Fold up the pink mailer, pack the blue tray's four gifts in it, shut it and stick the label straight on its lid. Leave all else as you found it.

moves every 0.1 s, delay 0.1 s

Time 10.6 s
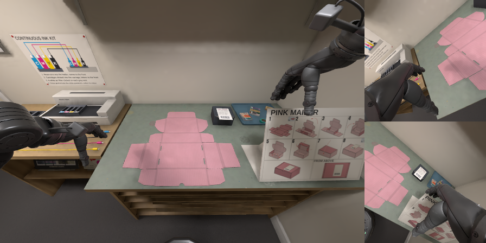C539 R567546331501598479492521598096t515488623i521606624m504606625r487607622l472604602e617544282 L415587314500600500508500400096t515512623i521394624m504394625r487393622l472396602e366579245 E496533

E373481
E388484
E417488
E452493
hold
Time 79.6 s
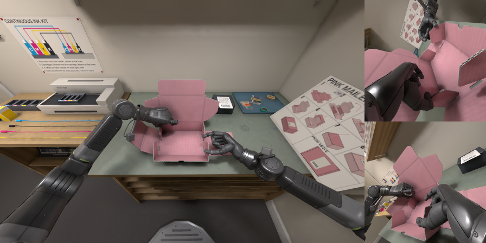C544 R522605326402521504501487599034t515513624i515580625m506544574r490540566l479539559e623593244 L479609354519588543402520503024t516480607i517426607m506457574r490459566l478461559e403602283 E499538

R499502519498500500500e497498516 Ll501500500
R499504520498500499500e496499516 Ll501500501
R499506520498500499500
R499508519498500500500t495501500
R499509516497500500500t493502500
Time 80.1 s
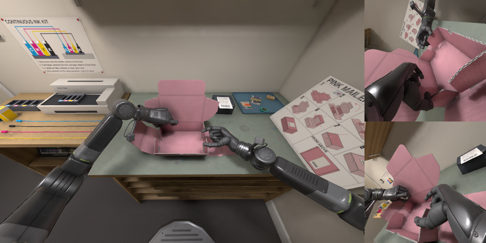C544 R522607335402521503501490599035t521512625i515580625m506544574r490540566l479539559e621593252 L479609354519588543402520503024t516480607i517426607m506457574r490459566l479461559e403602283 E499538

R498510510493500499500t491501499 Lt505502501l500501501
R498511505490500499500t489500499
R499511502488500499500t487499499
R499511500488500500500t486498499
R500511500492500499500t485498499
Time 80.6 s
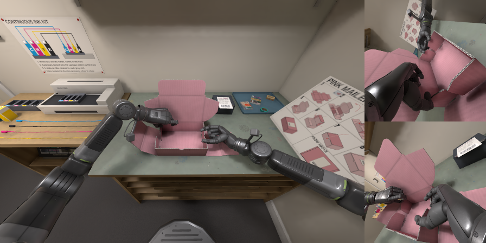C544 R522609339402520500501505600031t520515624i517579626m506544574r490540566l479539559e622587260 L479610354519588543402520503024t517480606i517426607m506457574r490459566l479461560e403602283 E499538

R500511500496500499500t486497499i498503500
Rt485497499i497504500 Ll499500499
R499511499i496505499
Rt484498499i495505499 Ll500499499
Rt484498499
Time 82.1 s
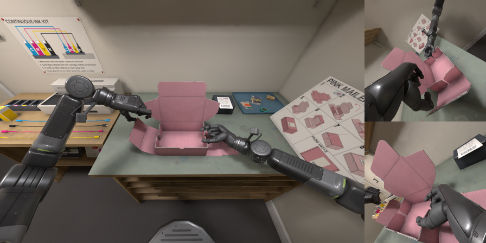C544 R522609340402520500501502600031t516514625i514578626m506544574r490540566l479539559e622587261 L452589344525595520403525502024t517481607i517426607m506457574r490459566l479461560e391591281 E499538

Rt483497497i496511498 L451513496490502499500
L455523498491502499500
Rt483495497i496511499 L457528500491502499500
Rt482494498i495511499 L458529501491502500500
Rt482493498 L467524501493501500500
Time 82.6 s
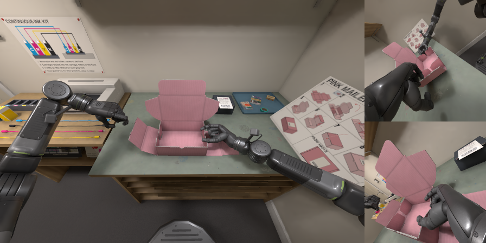C544 R522609340402520501501500600031t515516624i515580625m506544574r490540566l479539559e621589260 L428598341528596504404528501024t517481607i517426607m506457574r490459566l479461560e383588275 E499538

Rt482493498 L484512501
Rt483493498
L501500502
Rt483493497
hold
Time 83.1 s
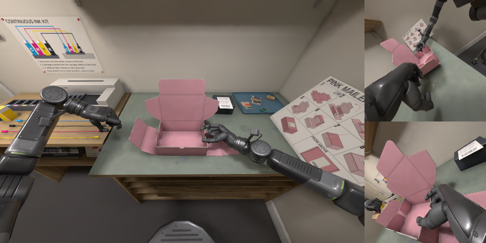C544 R522608340402520501501500600033t515514625i515582625m506544574r490540566l479539559e621589260 L421603341528596500404528501024t517481607i517426607m506457574r490459566l479461560e382588273 E499538

Rt483492497 Lt502496503i504506503m500505501r500502494l500501495
Ri495508499 Lt504479500m500500506
Lt503478500i504506503m499497509r500502495l500501496
Lt502478499i501505503m499497509r500501497
Lt500486500i500502503m499496509l501501499
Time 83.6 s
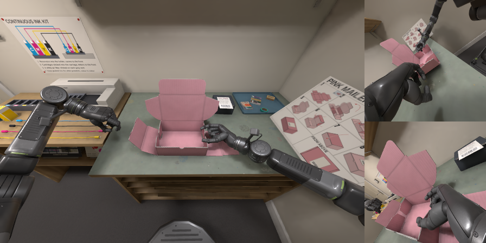C544 R522608341402520501501500600034t515513624i515582625m506544574r490540566l479539559e621589260 L421603341528596500404528501003t520462608i521432611m505457582r490461560l479462555e382588273 E499538

Ri495507499 Li500500503m500495509
Lt499497503i500497503m500494509
Ri495506499 Lt498500505i500497503m500493509
Rt482492498 Lt498502507i500497503m500493508
Lt498504507i500497503m500492508
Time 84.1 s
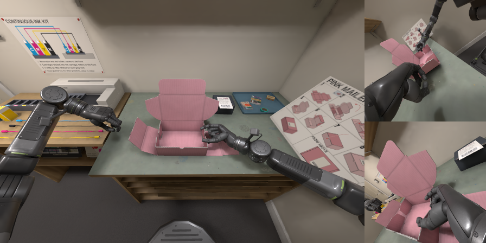C544 R522608341402520501501500600035t515513624i515582626m506544574r490540566l479539559e621589260 L422603341528596500404528501000t518452612i521431616m505449596r491462559l479462554e382588273 E499538

Ri495506499 Lt499504506i500497502m500491508
Lt499504505i500496503m500490507
Ri495506499 Lt499503504i500496503m500490507
Rt483495497 Lt499503503i500496502m500489506
Lt499504503i500496502m499488505
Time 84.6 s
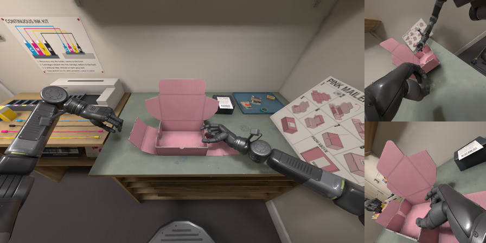C544 R522608341402520501501500600036t515511625i515581626m506544574r490540566l479539559e621589260 L422603341528596500404528501013t516458621i521425621m505434608r491462559l479462554e382588273 E499538

Ri495506499 Lt499505503i500496502m499488505
Rt483495497 L501500503i500496502m500490504
Ri495505499 Li500496501m500493504
Li500495501m500494503
Rt484495497 Li500496501m500495503
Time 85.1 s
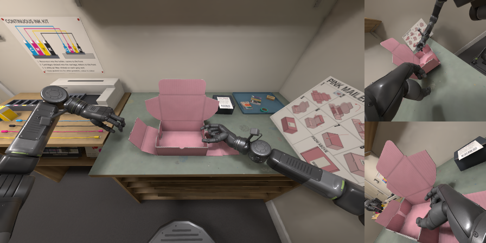C544 R522608341402520501501500600035t515512624i515581626m506544574r490540566l479539559e621589260 L422603341528596500404528501030t515463624i521418623m504418616r491462559l479462554e382588274 E499538

Li500496501m500496503
Li500497501m500496503
L504505501499500497500i500496501m500496503
R500514499 L509514501499500492500i500496501m500496503
Rt484494498 L512521501500500487500i500496501m500496502
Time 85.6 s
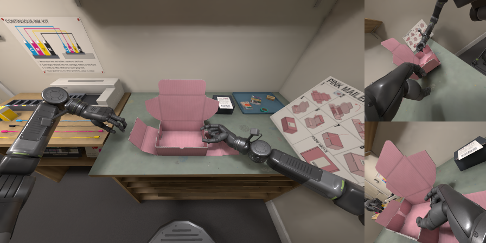C544 R522608341402520501501500600034t515513624i515580626m506544574r490540566l479539559e621589260 L422604341531595499405531501037t515463624i521411625m504411621r491462559l479462554e382589274 E499538

Ri495507499 L513523501500500486500i500496500m500496502
L514520501500500486500i500495500m500495502
L517517501500500486500i500495500m500496502
L518508501499500489500i500496500m500495502
L519495502499500494500i500496500m500496501
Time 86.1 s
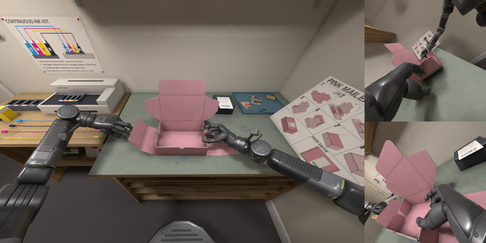C544 R522608341402521501501500600034t515513624i515580626m506544574r490540566l479539559e621589260 L431614340553585499415553501044t515463624i521404626m504404624r491462559l479462554e387598271 E499538

L523484502m500497501
L529479501500500501500
Ri495508498 L537480501500500502500e504499506
L545483501m499498500e508501508
Rt485494498 L549490501m499499500
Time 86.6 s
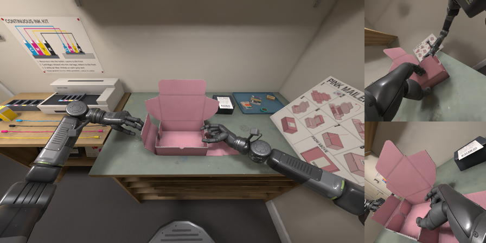C544 R522608341402520501501500600034t515513624i515580625m506544574r490540566l479539559e621589260 L445605341554584499416554501047t515463624i521401626m504400625r491462559l479462554e390600272 E499538

L547499501500500499500i500498499
Ri495508499 L541507501500500497500m501500500
L533514502i500499500
L523516502
Ri495509500 L513515501500500503500i500501500m501499500
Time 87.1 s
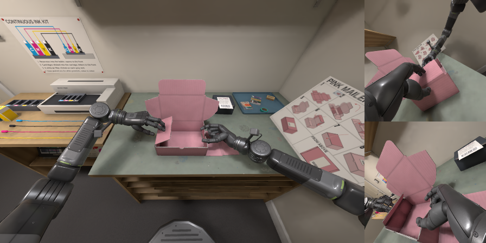C544 R522608341402520501501500600034t515513624i515580625m506544574r490540566l479539559e621589260 L466607341556583499417556501048t515463624i521399625m504400625r491462559l479462554e397605276 E499538

L505511501500499505500i500501500m500499500
L501507501
L501504502t501496498i500501500m499500500
Ri495507499 Lt501498498i500502501m498501500
Li500503501m498503501
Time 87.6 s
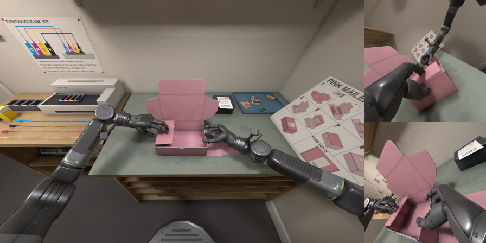C544 R522608341402520501501500600035t515513624i515582626m506544574r490540566l479539559e621589260 L468610341553585500415553500049t515463624i521399625m504399625r491462559l479462554e399606276 E499538

Rt485494499 Lt501497498i499504501m498504501
Ri495506499 Lt502493497i500505501m500504501
hold
hold
Lt500499502i500499500m501499499
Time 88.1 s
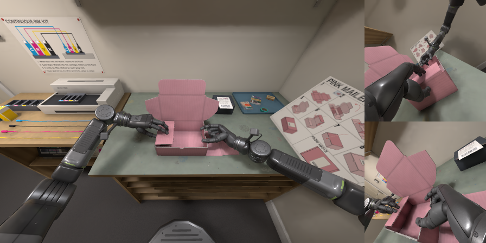C544 R522608341402520501501500600036t516512625i515581626m506544574r490540566l479539559e621589260 L468611341553585500415553500046t516462622i521401626m503401626r491462559l479462554e399606276 E499538

Rt486496497 Lt500496501i500497499m502498499
L502503502500500506500t500494501
Ri495506498 L503506502500500513500t500492499i499498499m502499499
L505507502500500516500t500492497i499500499m501501500
L506508502499500517500t499498498i499503500m500503501
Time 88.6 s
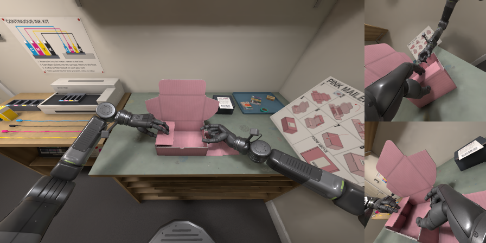C544 R522609341402521501501500600034t516513624i515581625m506544574r490540566l479539559e621589260 L468611341544590500410544500046t516458624i521398624m505398624r491462559l479462554e398604277 E499538

L507509502499500518500
L507509501500500518500
R499514500 L506508501500501518500t500505501i501505502m498501501
R497514500 L506508501500500517500i501507503m497501501
R496514499i495507500 L504506502500500512500t502502500i502507503m497500501
